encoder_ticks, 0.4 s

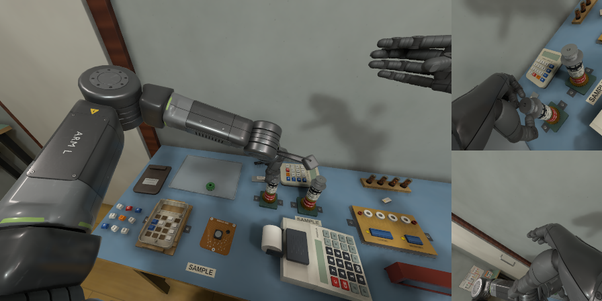R joints 67 42 -18 106 -79 58 -103, 462 -113 505, -20 98 -3, 98 20 -1, 96, tips 15 -12 123, 21 106 124, 4 106 125, -13 107 122, -28 104 102. L joints 111 25 -111 108 63 -61 81, 496 26 147, -1 0 -100, -97 23 1, 21, tips 16 -21 107, 17 -72 108, 6 -43 74, -10 -41 66, -22 -39 60. Torso joints 270. Camera 103 31 568, 70 28 -65, 36 -93 -2
2805,2527,1839,3258,1151,2713,873,96,15,-12,123,21,106,124,4,106,125,-13,107,122,-28,104,102,3307,2334,782,3278,2765,1356,2965,21,16,-21,107,17,-72,108,6,-43,74,-10,-41,66,-22,-39,60,270

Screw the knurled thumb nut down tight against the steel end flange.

2800,2528,1840,3260,1151,2711,871,96,15,-12,123,21,106,124,4,106,125,-13,107,122,-28,104,102,3295,2161,795,3153,2873,1021,3442,21,16,-22,107,16,-73,108,6,-43,73,-10,-41,65,-22,-39,59,272
